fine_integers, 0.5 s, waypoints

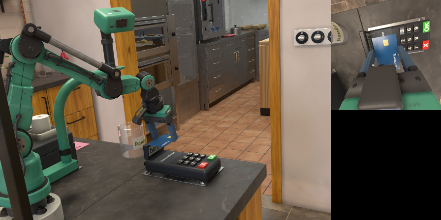R 150 354 111, 0 35 -94, 100 0 0, 53. Camera 672 -420 433, -53 81 -26, 84 53 -9
14974,35407,11120,-20246,-20354,-3666,5289

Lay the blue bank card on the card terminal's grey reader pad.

14867,36520,7620,-20279,-20326,-3653,4307
